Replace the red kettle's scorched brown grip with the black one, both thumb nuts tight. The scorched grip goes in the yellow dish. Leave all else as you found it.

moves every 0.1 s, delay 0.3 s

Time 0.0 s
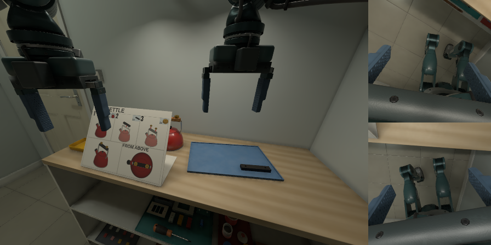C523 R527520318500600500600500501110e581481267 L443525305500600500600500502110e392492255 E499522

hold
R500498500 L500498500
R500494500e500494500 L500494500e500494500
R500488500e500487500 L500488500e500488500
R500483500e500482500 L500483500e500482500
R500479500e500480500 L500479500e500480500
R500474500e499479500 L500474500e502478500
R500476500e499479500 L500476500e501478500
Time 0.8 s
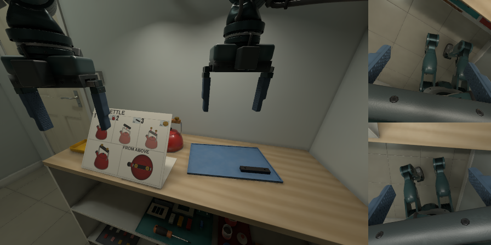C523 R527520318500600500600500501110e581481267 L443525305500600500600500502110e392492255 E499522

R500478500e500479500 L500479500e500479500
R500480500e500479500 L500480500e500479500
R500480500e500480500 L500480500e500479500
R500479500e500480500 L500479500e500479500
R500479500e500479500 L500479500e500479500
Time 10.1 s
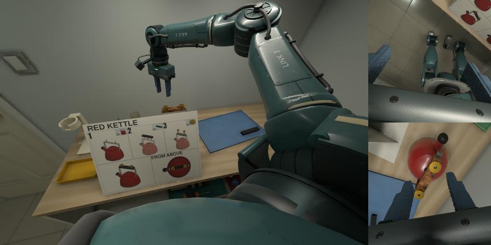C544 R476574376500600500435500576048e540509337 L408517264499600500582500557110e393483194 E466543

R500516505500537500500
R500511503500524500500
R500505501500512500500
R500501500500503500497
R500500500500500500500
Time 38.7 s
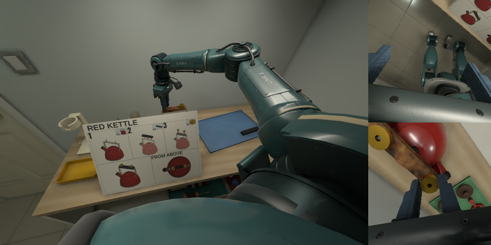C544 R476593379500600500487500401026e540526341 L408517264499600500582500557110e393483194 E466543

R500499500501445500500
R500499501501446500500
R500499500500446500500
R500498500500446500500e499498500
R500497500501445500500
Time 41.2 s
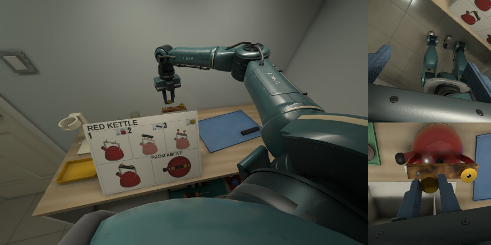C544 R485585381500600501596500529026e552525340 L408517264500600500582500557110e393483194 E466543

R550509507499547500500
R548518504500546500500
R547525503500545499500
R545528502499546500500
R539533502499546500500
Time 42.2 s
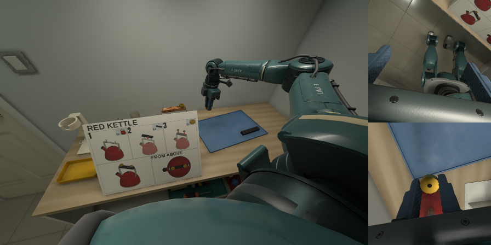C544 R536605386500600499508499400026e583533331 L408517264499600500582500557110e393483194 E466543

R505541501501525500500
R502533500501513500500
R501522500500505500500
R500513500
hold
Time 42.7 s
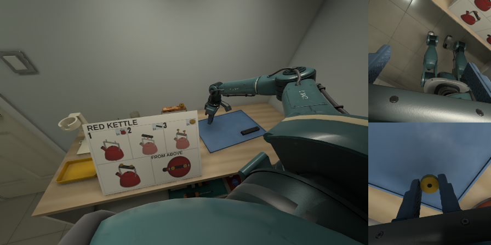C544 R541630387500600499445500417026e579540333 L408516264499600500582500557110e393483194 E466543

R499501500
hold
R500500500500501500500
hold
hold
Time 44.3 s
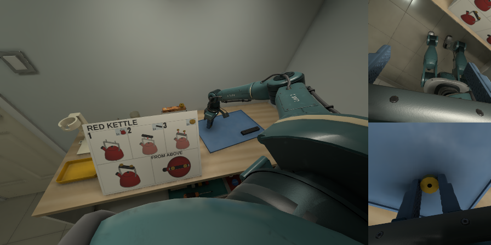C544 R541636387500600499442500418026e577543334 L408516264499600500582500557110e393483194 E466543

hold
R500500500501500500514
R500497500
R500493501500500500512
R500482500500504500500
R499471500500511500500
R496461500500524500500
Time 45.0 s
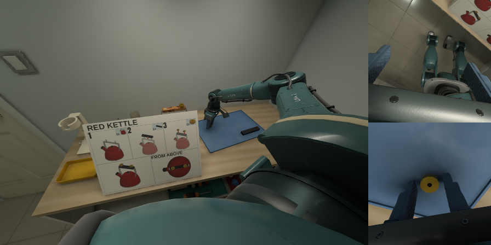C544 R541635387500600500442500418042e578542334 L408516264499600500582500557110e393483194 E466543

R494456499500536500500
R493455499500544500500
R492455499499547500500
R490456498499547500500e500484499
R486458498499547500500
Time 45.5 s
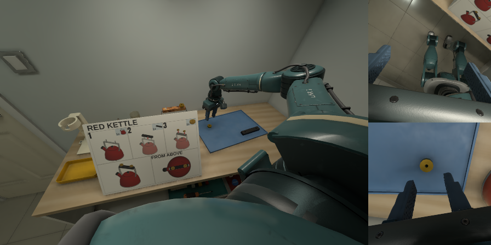C544 R538614387500600501409500459042e583535331 L408516264499600500582500557110e393483194 E466543

R479462498499547500500
R471466498500547500500
R468470498500547500500
R466472497499547500500
R463481496499547500500e474486509
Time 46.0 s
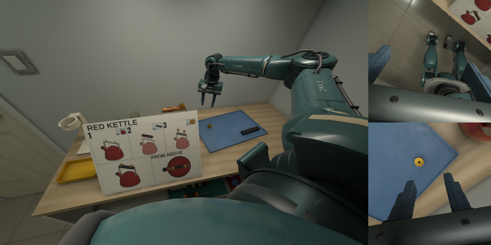C544 R528591386500600501411500546042e580527332 L408516264499600500582500557110e393483194 E466543

R460490496500548500500e471488509
R458500496499547500500e468493509
R459507496499544501500
R468507497500534501500
R480505497500523500500
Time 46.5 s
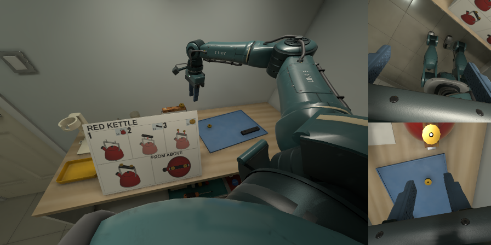C544 R507583384501600500481500598042e565521337 L408516264499600500582500557110e393483194 E466543

R490502498500511500500
R497501500500503500500
hold
hold
R500508500500500501496
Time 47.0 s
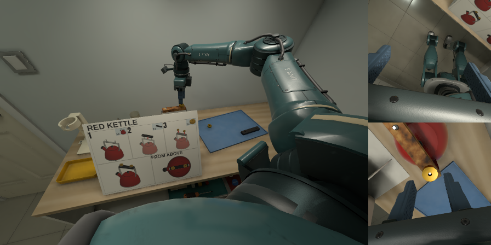C544 R497585383501600500519500598042e557521339 L408516264499600500582500557110e393483194 E466543

R500516500501500501493
R501516500
R500511500
R500508500
R500506500
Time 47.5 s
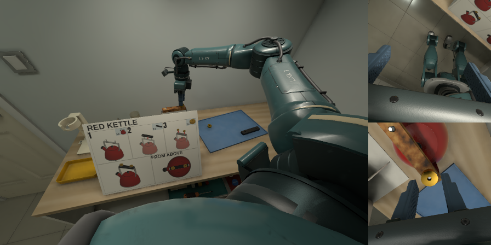C544 R497590383500600500519500598035e557523339 L408516264499600500582500557110e393483194 E466543

R500504500
R500503500500500500486
R500501500500497500500
R500500500499491499500
R500500500499473499500
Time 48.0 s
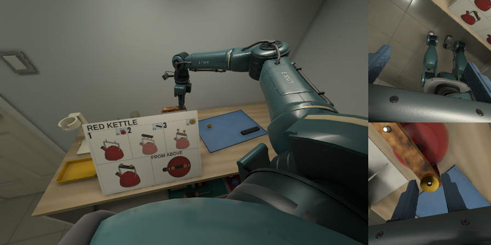C544 R497593383500600500519500598031e557524340 L408516264499600500582500557110e393483194 E466543

R500500500500455500500
R500500500501448500494
R500500500501446500500e500498500
R500500500500446500500
R500500499500445500500
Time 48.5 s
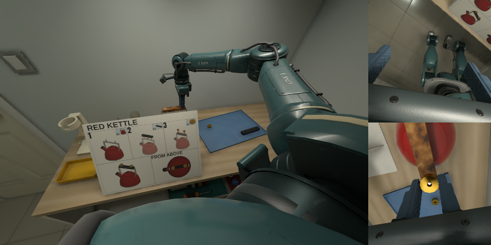C544 R497593383501600500459500591025e557526340 L408516264499600500582500557110e393483194 E466543

R500500499501446500500
R500500500501445500500
R500500500500445500500
R500500500500446500500
R500500500500445500500
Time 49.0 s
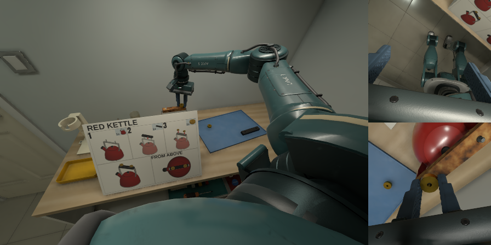C544 R497594383501600501401501511025e557527340 L408516264499600500582500557110e393483194 E466543

R501500500500445500500e501501500
R501500500500446500500
R501500500501446500500
R501500500501446500500
R501500500500446500500
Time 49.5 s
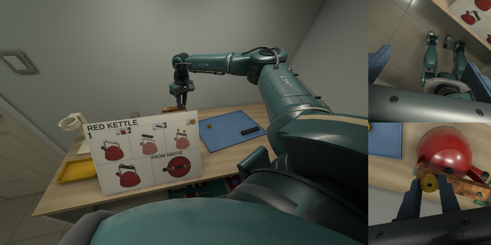C544 R497594383500600500441500419025e558528340 L408517264499600500582500557110e393483194 E466543

R501500501500446500500e499499500
R500500501501445500500
R500500500501445500500
R499500500501446500500
R499500500501445500500
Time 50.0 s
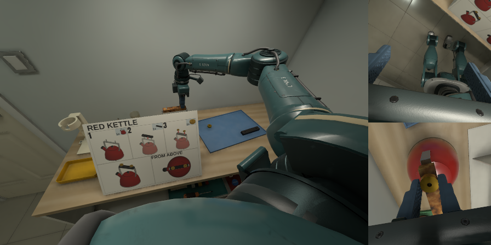C544 R497593383499600500540500408025e558529340 L408516264500600500582500557110e393483194 E466543

R499500500501446500500
R499500500501446500500e500500500
R499500500500445500500
R499500500500445500500
R499500500500449500500
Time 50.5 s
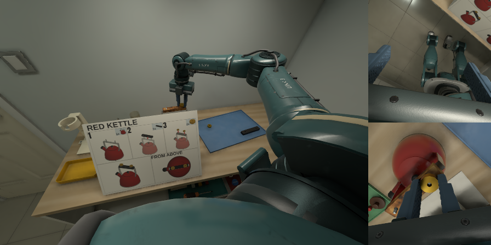C544 R497593383500600500599500487025e558530340 L408516264499600500582500557110e393483194 E466543

R500500499500469500500
R499500499500490501500
hold
hold
R499500500500503500510
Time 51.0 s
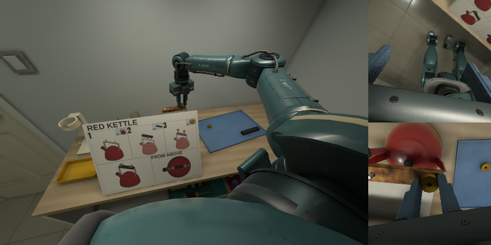C544 R497593383500600500584500554025e558531340 L408516264499600500582500557110e393483194 E466543

R499500500500509500500
R499500500500527500500e499497500
R500500500500545500500
R501500500500552501500
R501501500499555501500
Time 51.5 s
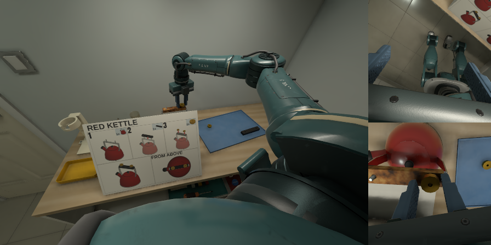C544 R497593383500600500593500536035e558531340 L408516264499600500582500557110e393483194 E466543

R500500500499555500500e499497500
R500500500499555500500
R500500500500554500500
R500500500500554500500
R500500500500554500500e499496500
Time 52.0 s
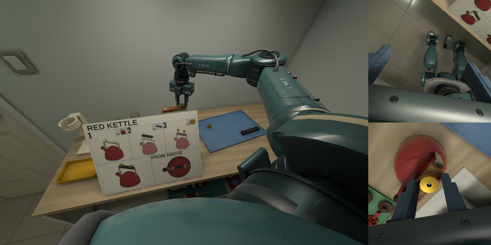C544 R497594383500600500579500439035e558530340 L408517264499600500582500557110e393483194 E466543

R500500500500554500500
R500499500500554500500
R500500500500554500500
R500500500500555500500
R500500500500555500500e498495500
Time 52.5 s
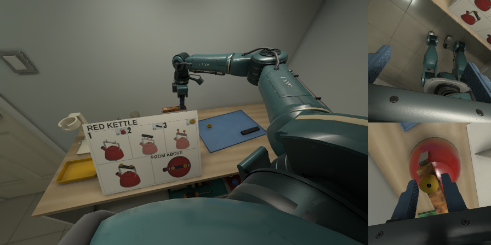C544 R497593383500600500488500401035e558529340 L408516264500600500582500557110e393483194 E466543

R500500500499555501500
R500500500500555501500
R501501500500554500500
R500500500499555500500
R499499500499555500500
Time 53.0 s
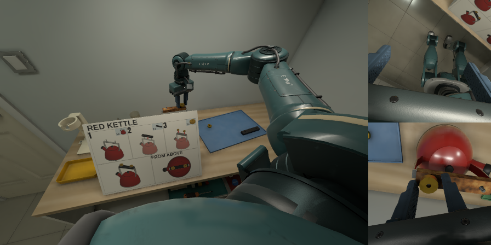C544 R497593383500600501408500461035e558527340 L408516264499600500582500557110e393483194 E466543

R500500500500555500500e498495500
R500500500500553500500
R500500500499554500500
R500500500499555500500
R500500500500555500500
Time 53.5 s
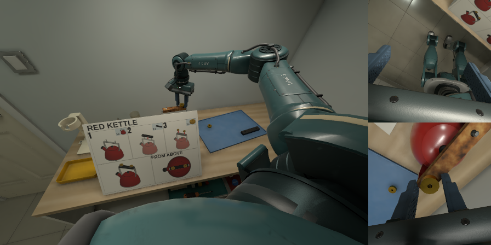C544 R497593383500600500420500560035e557526340 L408516264499600500582500557110e393483194 E466543

R500500500500554500500e499494499
R500500500499550500486
R500500500500528500500
R500501499500502500500
R500500500500475500500
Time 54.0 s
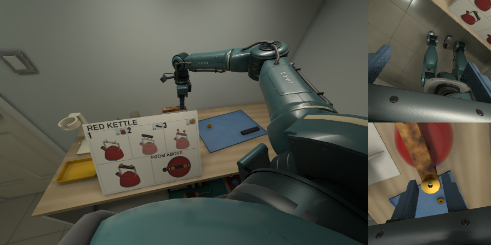C544 R497593383500600500509500600035e557524340 L408516264499600500582500557110e393483194 E466543

R500500500500455500500
R500500500500447500500
R500500500500445500500
R500500500501446500500
R500500500501446500494e501500500
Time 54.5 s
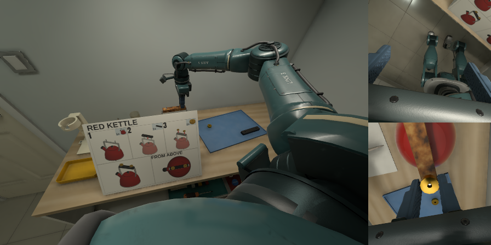C544 R497593383500600500459500591025e557526340 L408516264499600500582500557110e393483194 E466543

R500500500500445500500
R500500500500445500500
R500500500501446500500
R500500500501446500500
R499500500500445500500
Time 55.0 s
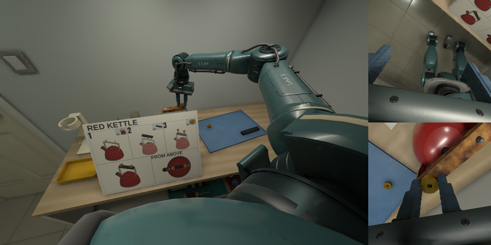C544 R497593383500600500401500511025e557527340 L408516264499600500582500557110e393483194 E466543

R499500500500445500500e499499500
R499500500501445500500
R499500500501446500500
R500500500500446500500
R500500500500445500500
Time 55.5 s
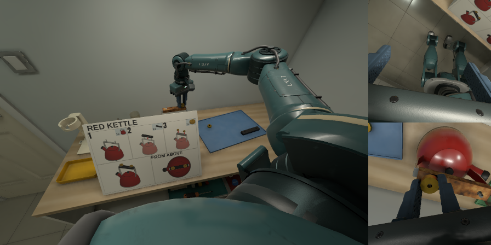C544 R497593383500600500440500420025e558528340 L408516264499600500582500557110e393483194 E466543

R499500500501445500500
R499500499501446500500
R500500499500445500500e500500500
R500500500500445500500
R499500500501445501500
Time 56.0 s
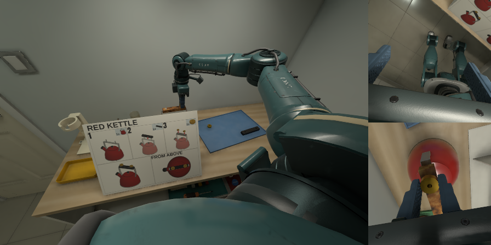C544 R497593383500600500539500408025e558530340 L408517264499600500582500557110e393483194 E466543

R499500500501446500500
R499500500500445500500
R500500500500446500500e499498500
R500500499500445500500
R500500499500450500500
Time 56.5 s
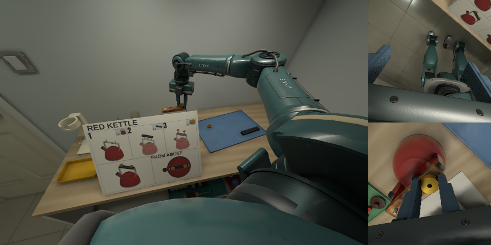C544 R497593383500600500599500488025e558531340 L408517264499600500582500557110e393483194 E466543

R500500500500468500500
hold
hold
hold
R500500500500503500510
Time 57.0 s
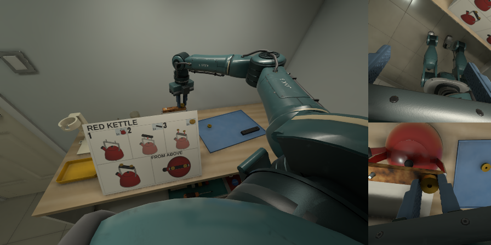C544 R497593383500600499584500555025e558531340 L408516264499600500582500557110e393483194 E466543

R500500500500509500500
R500500500500527500500
R500500500500545500500
R500500500500553500500
R500500500500554500500e500498500
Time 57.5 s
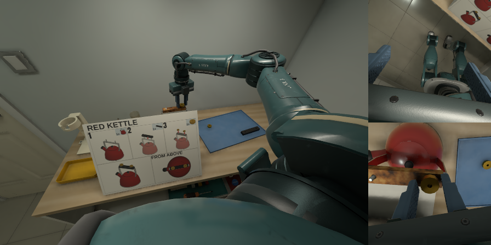C544 R497593383500600499593500537035e558531340 L408516264499600500582500557110e393483194 E466543

R500500500500555500500
R500500500500554501500
R500501500500554501500e500496500
R500500500499555500500
R500499500499554500500
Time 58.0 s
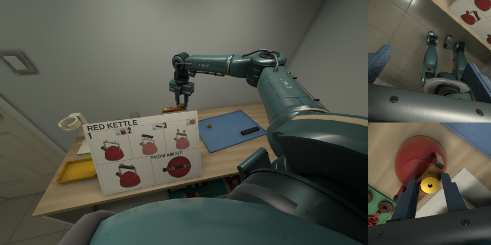C544 R497593383500600500580500439035e559530340 L408517264499600500582500557110e393483194 E466543

R500500500500555500500
R500500500500554500500
R500500500500554500500
R500500500500554500500e499497500
R500500500500554500500
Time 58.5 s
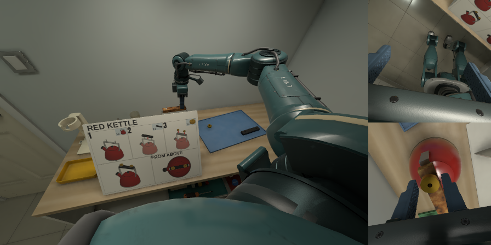C544 R497593383500600500487500401035e558529340 L408516264499600500582500557110e393483194 E466543

R500500500500554501500
R500500500500555501500e499495500
R500500500499555500500
R500500500499554500500
R500500500499555500500
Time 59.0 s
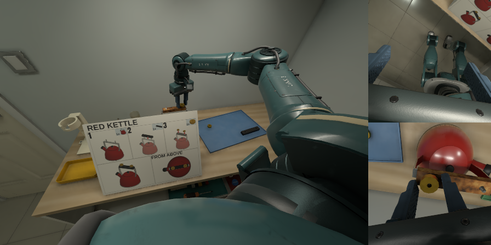C544 R497593383500600501408500462035e558527340 L408516264499600500582500557110e393483194 E466543

R500500500500554500500
R500500500500554500500
R500500500500554500500
R500500500499555500500e499495499
R500500500499555500500
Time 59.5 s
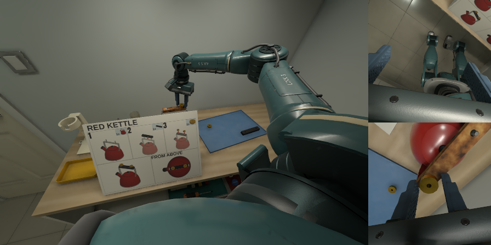C544 R497593383500600500420500560035e558527340 L408516264499600500582500557110e393483194 E466543

R500500500500554500500
R500500500500550500486
R500500500499528500500
R500500500500502500500
R500500500500475500500
